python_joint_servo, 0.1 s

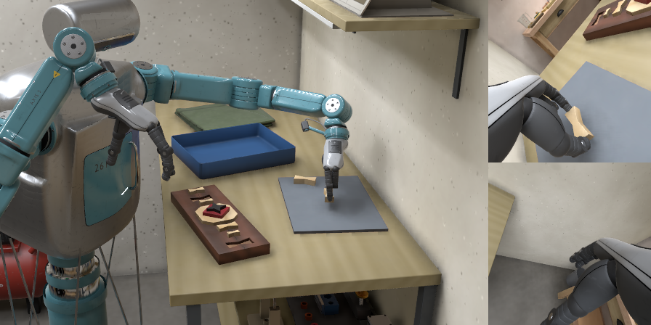R joints 98 60 -33 114 79 -115 42, 463 -329 1154, 0 0 -100, 100 0 0, 96, tips 15 -12 123, 21 106 124, 4 106 125. L joints 87 43 -71 55 110 -73 -65, 628 300 869, 1 -1 -100, -34 94 -1, 32, tips 16 -14 124, 15 -78 125, 6 -44 64. Torso joints 221. Base. Camera 1051 -1198 1588, -38 84 -38, 91 41 1
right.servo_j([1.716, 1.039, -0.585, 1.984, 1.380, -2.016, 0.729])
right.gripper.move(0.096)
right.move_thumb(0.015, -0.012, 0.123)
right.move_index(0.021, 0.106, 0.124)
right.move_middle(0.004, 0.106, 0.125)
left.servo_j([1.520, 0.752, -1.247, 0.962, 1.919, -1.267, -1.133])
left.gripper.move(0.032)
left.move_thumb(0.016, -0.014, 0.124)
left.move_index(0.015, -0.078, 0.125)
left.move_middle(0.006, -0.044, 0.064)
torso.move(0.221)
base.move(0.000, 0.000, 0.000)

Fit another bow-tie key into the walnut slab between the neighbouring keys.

left.servo_j([1.536, 0.817, -1.228, 1.127, 1.934, -1.336, -1.119])
left.gripper.move(0.017)
left.move_thumb(0.017, -0.033, 0.121)
left.move_index(0.017, -0.058, 0.121)
left.move_middle(0.006, -0.045, 0.063)
